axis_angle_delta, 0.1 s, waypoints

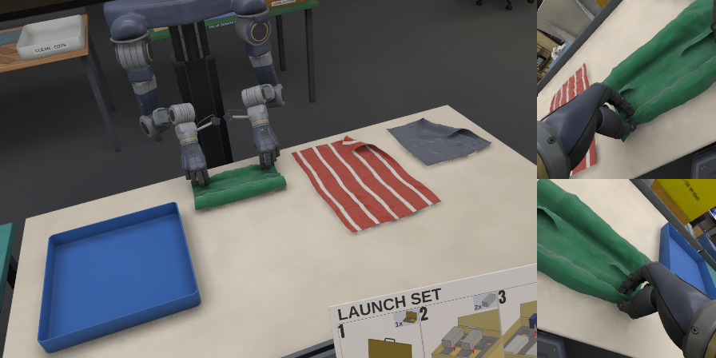R 397 -105 15, 0 0 -100, 100 -4 0, 10, tips 15 30 125, 24 54 126, 6 56 125, -10 40 66, -21 39 59. L 399 110 15, 0 -1 -100, -100 4 0, 11, tips 15 -28 126, 24 -54 126, 7 -54 125, -10 -40 66, -21 -39 59. Base. Camera 1630 -188 916, -77 19 -60, 31 94 -10

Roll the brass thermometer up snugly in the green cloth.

right position: 0.2 0.0 -0.3; rotation: -0.99 0.12 0.09 0.1; gripper: 0.3; thumb: 0.0 0.5 0.0; index: 0.0 -0.3 0.0; middle: 0.0 -0.4 0.0; ring: 0.0 0.0 0.0; little: 0.0 0.0 0.0
left position: 0.2 0.1 -0.5; rotation: 0.62 -0.68 0.38 0.3; gripper: 0.0; thumb: 0.0 -0.8 -0.1; index: 0.0 0.4 -0.1; middle: 0.0 0.4 0.0; ring: 0.0 -0.1 0.0; little: 0.0 0.0 0.0
base: 0.0 0.1 0.0
